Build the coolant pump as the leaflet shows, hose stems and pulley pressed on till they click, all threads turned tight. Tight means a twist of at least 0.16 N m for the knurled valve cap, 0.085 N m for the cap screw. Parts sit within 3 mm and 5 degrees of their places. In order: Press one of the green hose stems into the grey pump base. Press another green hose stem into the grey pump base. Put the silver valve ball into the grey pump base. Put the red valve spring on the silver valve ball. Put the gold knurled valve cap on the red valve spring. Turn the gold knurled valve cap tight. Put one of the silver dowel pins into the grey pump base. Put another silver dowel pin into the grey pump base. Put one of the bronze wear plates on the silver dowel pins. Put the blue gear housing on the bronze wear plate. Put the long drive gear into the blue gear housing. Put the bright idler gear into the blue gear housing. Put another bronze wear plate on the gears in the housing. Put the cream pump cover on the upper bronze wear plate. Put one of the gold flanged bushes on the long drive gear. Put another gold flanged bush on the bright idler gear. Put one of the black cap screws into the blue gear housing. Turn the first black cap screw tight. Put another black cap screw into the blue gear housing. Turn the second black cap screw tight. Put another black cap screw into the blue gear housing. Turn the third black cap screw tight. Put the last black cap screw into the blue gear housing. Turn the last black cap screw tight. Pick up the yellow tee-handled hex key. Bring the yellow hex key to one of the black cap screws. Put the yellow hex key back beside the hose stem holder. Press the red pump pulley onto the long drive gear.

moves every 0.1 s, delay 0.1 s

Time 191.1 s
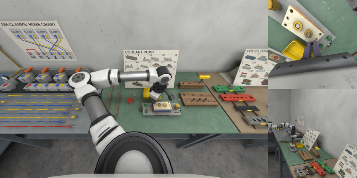C549 R535625330501600500422500437009e445570318 E500549

R500500501500557500500
R500500501500556500500e500508501
R500500501500556499500
R500500501500557499500
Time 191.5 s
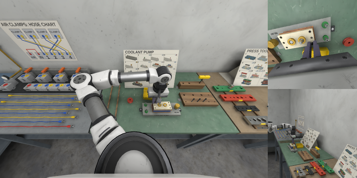C549 R535625330500600499400500506009e445572318 E500549

R500500501501557500500
R500500500501557500500
R500500500500555500511
R500500500500541500500e500506501
